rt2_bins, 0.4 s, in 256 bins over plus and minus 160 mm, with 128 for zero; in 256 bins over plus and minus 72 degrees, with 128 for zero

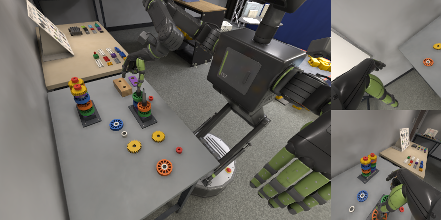R 487 -184 203, 39 11 -91, 29 -96 0, 50, tips 15 2 124, 15 91 125, 7 43 74, -9 40 66, -21 39 59. L 417 326 309, 0 0 -100, -100 0 0, 96, tips 15 12 123, 21 -106 124, 4 -106 125, -13 -107 122, -28 -104 102. Base. Camera 669 310 565, -42 -57 -71, -84 53 7

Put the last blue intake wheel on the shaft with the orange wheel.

0 174 144 90 128 128 100 124 128 128 128 128 128 128 128 128 128 128 128 128 128 128 128 128 128 128 128 128 128 0 128 128 128 128 128 128 128 128 128 128 128 128 128 128 128 128 128 128
